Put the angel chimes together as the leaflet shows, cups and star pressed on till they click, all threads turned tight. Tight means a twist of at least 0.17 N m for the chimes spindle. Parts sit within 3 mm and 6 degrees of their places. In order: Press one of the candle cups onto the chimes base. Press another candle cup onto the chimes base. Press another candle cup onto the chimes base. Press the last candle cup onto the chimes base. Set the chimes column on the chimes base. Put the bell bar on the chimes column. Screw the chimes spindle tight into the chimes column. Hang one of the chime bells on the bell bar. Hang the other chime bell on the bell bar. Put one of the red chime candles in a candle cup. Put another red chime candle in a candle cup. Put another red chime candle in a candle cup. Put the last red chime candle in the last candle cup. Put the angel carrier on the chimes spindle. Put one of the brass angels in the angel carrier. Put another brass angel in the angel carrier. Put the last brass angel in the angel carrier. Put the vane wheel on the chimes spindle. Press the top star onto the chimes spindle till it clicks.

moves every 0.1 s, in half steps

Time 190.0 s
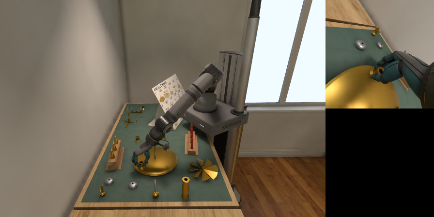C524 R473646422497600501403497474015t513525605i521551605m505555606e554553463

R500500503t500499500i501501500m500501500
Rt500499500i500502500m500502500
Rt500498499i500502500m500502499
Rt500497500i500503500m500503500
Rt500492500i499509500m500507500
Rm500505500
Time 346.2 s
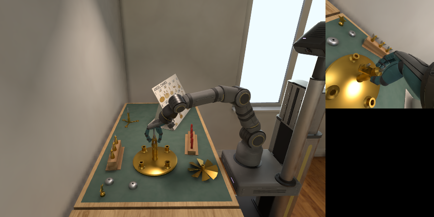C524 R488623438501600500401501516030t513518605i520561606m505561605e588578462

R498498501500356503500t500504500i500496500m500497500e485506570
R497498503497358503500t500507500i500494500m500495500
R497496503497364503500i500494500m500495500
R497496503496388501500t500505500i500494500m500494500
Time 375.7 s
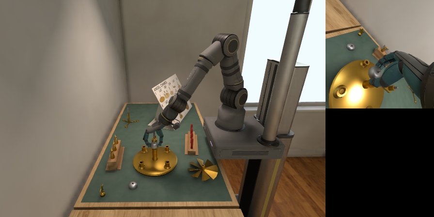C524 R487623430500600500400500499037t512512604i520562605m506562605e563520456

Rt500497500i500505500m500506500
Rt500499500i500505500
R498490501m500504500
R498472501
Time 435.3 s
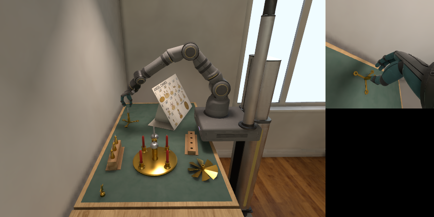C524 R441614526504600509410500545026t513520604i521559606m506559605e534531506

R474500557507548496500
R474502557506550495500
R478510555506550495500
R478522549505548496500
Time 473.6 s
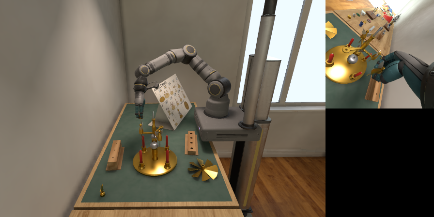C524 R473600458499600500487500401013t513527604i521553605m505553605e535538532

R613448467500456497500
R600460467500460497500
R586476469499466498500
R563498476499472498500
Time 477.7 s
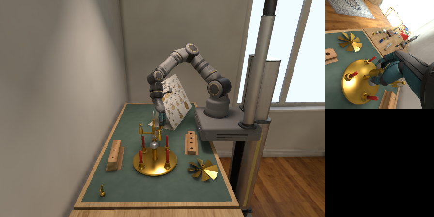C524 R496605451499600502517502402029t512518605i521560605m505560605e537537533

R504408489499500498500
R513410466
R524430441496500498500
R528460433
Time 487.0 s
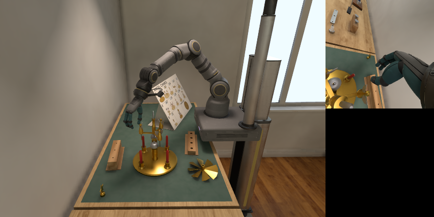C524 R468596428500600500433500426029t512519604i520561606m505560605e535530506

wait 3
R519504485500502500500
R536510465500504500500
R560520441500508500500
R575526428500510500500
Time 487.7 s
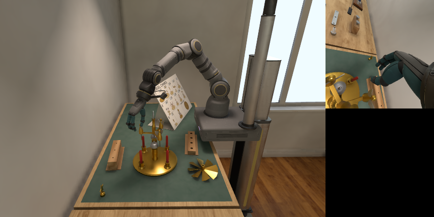C524 R473598423500600500432500427029t512519604i520561606m505560605e536529502

R589530419500510500500
R601532418498510501500
R607534423498510501500
R615536432500512500500
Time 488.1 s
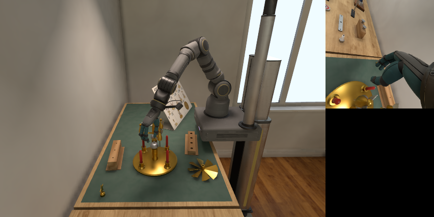C524 R488603410500600500428500431029t512519604i520561606m505560605e543526492

R619536446500512500500
R625538463500512500500
R628538488500512500500
R629538513499512498500
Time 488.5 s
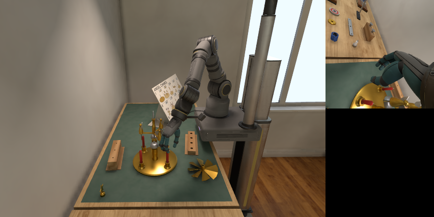C524 R508610402500600500423500436029t512519604i520561606m505560605e553523484

R625536539499512498500
R618536559499512498500
R612540571500512500500
R605546574500512500500
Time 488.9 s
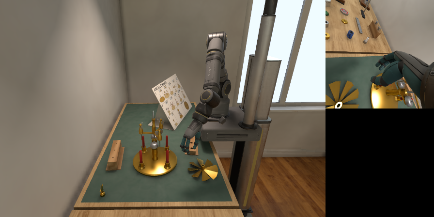C524 R528616410500600500419500441029t512519604i520561606m505560605e564519486

R590560566502510499500
R571574555502510499500
R549582538500510497500e475516461
R529580523
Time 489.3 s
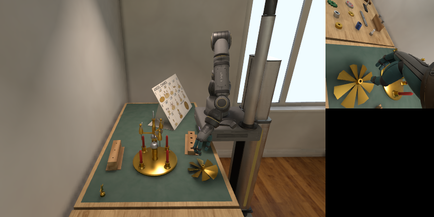C524 R542627419499600500416500446029t512519604i520561606m505560605e566519485

R515568511499506498500
R505552506500504500500
R501532502500504500500
hold
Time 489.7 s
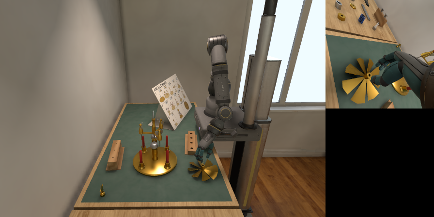C524 R544637421500600500415500448029t512519604i520561606m505560605e561523477

R498504501
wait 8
R497498503
hold
hold
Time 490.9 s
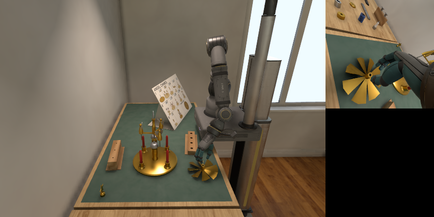C524 R543637421500600500414500449029t512519604i520561606m505560605e560523477

hold
R498516504
R497532505
R497544505500498500500
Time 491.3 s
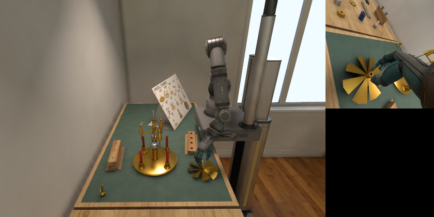C524 R543640421500600501414500449029t512519604i520561606m505560605e559524475

R498546501t500502501i500496500m500497500
R498538501t500504501i500494500m500495500
R498530501t500505500i500494500m500495500
R498518501t500506500i500494500m501495500
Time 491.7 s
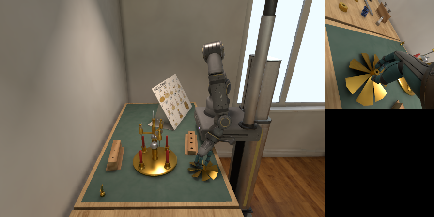C524 R543647421500600501415500448020t512523605i520555606m505556605e555528470

Rt500505500i500494500m501495500
Rt500505500i500494500m500495500
Rt500505500i500493500m500495500
R500498503t500502499i499496499m500499499
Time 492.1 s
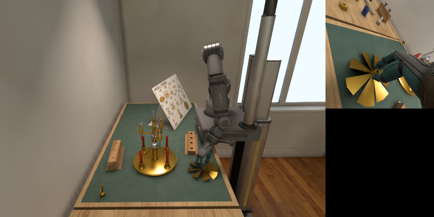C524 R543647421500600500415500448012t512526605i521549606m506551606e555529469

Rt501508497i499497498m500497498
Rt502515495i498495497m499494497
Rt502514496m499495498
R498488501t501512496m500494498
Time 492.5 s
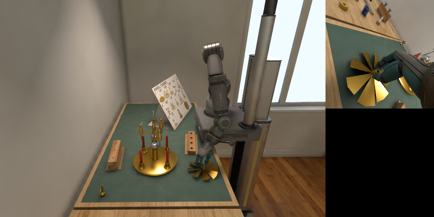C524 R543647421500600500415500448010t513528604i520549605m505551605e555529469

R498470501i499494498
R498440501t501511497
R498412504500502500500
R500386503
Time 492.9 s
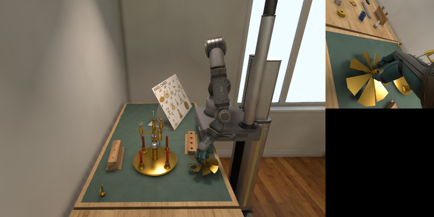C524 R543638421500600500414500448010t512528604i520549605m506551605e559524475

R500370503500504500500
R498358501t501513496i498493498m499493497
R498354501t502515495
R494352502500502500500t502516494i498492497m499492496
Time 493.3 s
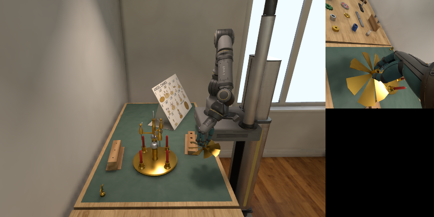C524 R543615421499600500413499450010t512528604i520549606m505551605e572516492

R487354506
R473358512500502497500
R456364516500502497500
R434376523
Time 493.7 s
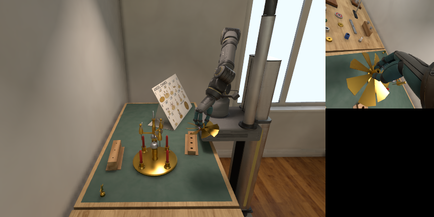C524 R538592422500600500413500451009t512528604i520549605m505551605e584515506

R412392528500502500500
R391412535
R377432539500504500500
R368450544
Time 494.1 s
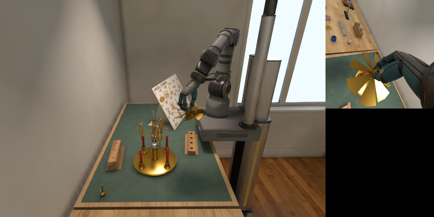C524 R521577428500600500412500452009t512528604i520549605m505551605e584515508

R363462545
R363468545501502502500
R369472542
R384482538501502502500
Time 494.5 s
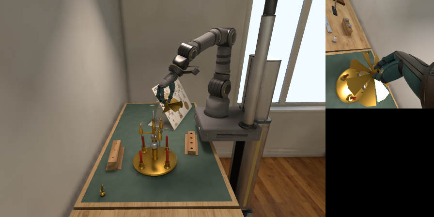C524 R499572434501600500412501453009t512528604i520549605m505551605e578515504

R402496531
R427514524
R456528516498502501500t501515495
R479528509
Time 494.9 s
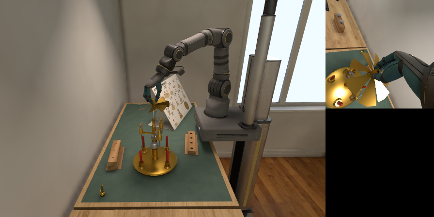C524 R488574438500600500411500454009t512528604i520549605m505551605e571515500

R494518505
hold
hold
hold
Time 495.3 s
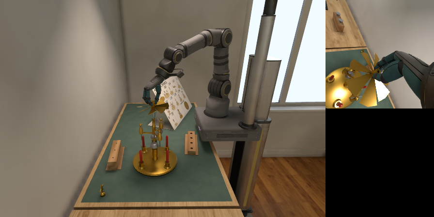C524 R487576438500600500411500454009t512528604i520549605m505551605e571515500

hold
hold
R498500501
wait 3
R500504503498504501500
R500510503497508503500
R500516503
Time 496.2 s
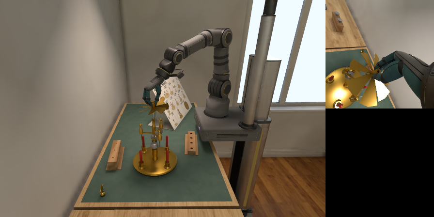C524 R487577438499600499410499456009t512528604i520549605m505551605e571515500

R500516503498506501500
R498516501
R498512501
hold
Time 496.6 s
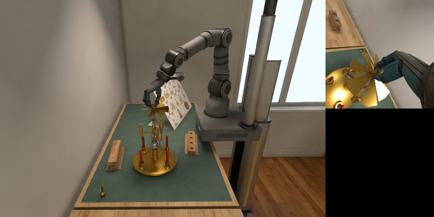C524 R487579438499600499409498458009t512528604i520549605m505551605e571515499

hold
hold
hold
R500514503
R500528503
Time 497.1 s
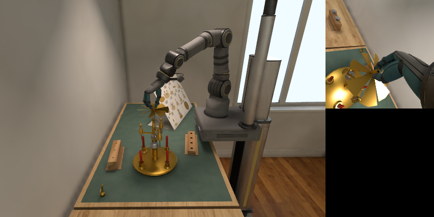C524 R487580438499600499409498458009t512528604i520549605m505551605e571515499

R500540503
R498540501t501512496i499494498m500495498
R500534503t500504499i500498499m500498499
R500526503t500499500i500501500m500501500
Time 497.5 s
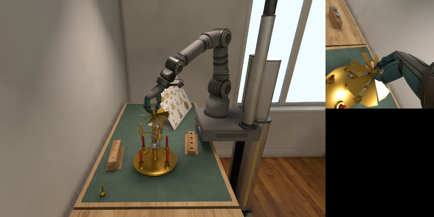C524 R487587438499600499409498458010t511528604i520549605m505551605e569515498

Rt500499500i500501500m500501500
Rt500498500i500502500m500501500
Rt500498500i500502500m500502500
Rt501495500i499507500m500506500
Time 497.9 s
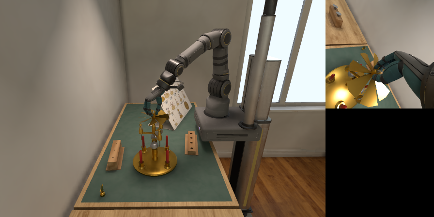C524 R488589438499600499409498458015t511525604i520551605m505553605e569516498

Rt501494500i500508500m500507500
Rt501495500m500504500
hold
hold
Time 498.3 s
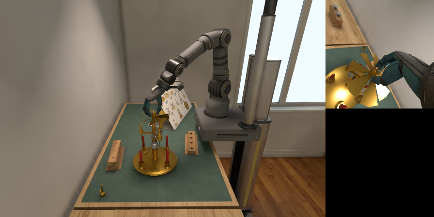C524 R488589438499600499409498458027t512519604i520559605m505559605e569516498

R498484501
R498468501
R498446501
R501436502
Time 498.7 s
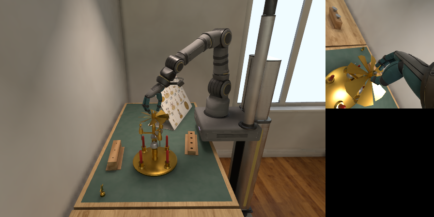C524 R488583438499600499409498458027t512519604i520559605m505559605e570515499

R501432502
R501438502
R498458501
hold
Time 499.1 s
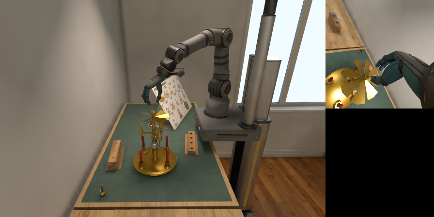C524 R488574438499600499409498458028t512519604i520559605m505559605e572515500

R498492501
hold
hold
hold
B501504500
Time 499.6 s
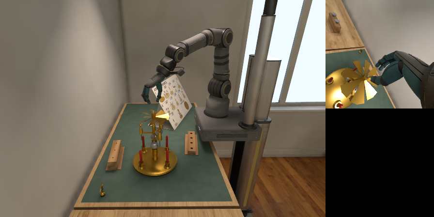C524 R488574438499600499409498458028t512519604i520559605m505559605e572515500

B503515500
B507531500
B511545500
B513555501
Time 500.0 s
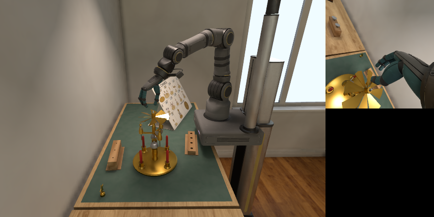C524 R485573425499600498409498458028t512519604i520559605m505559605e570515490

B514558501
R498500501 B513555501
B511547500
B508534500
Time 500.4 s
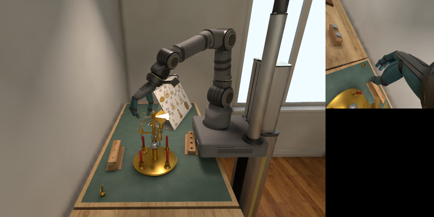C524 R480574403499600499409498458028t512519604i520559605m505559605e564515468

B504517500
hold
hold
hold
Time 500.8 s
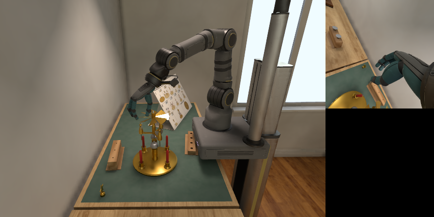C524 R479573402499600498409498458028t512519604i520559605m505559605e564515464

hold
hold
hold
R483520498500504500500t501502500i500498500m501498500
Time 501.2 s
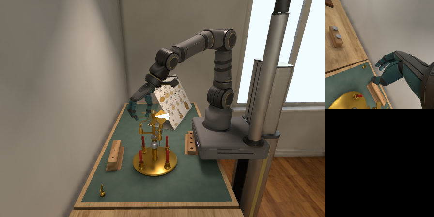C524 R479574402499600499409498458027t512519604i520559605m505559605e563515464

R466542489500508500500t501504500
R444572482500514500500t501509498i499496499m500496499
R430590477500518500500t500502500i500499500m500499500
R420604475500522500500t500499500
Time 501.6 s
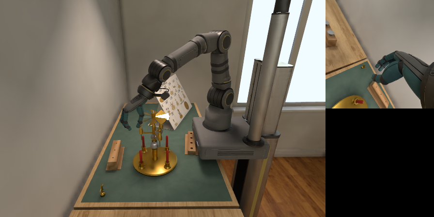C524 R470585398499600499406499465019t513525604i520557605m505556605e556517458

R413610473500522500500
R410614473500524500500
R410616473500524500500
R410616473500524500500
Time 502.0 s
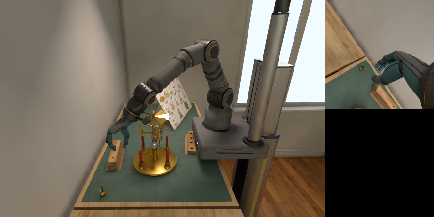C524 R456604394500600500402500478022t513522604i520557605m506557605e542524446

R412614471500524500500
R413610473500522500500
R420604475500522500500
R435596481500518500500
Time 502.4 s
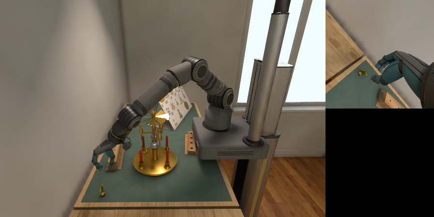C524 R443622389501600500400501491022t513522604i520557605m506557605e529539435

R450586487498516501500
R470570491498512501500
R483554496498510501500
R494532499
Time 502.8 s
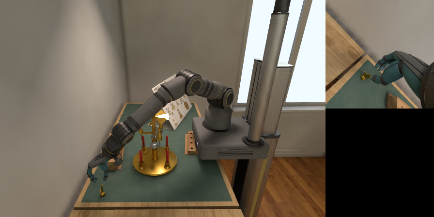C524 R437633387501600500400501498022t513522604i520557605m506557605e523552429

R497516503
hold
hold
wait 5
R501514502
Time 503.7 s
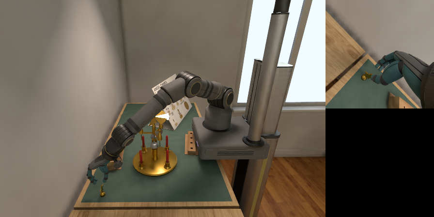C524 R437635387500600500400500498022t513522604i520557605m506557605e523553429

R503530503500498500500
R503544503
R501546502t500501500i500497500m500497500
R501540502t500504500i500495500m500495500
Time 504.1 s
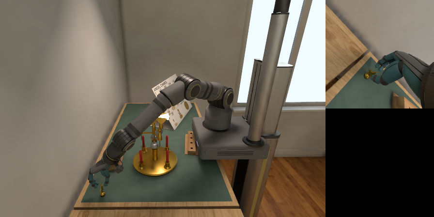C524 R438640387500600500400500497021t513523604i520556605m506556605e522556428

R500530500i500495500m500495500
Rt500503500i500495500m500495500
R500506503t500503500i500495500m500495500
Rt500503500i500495500m500495500
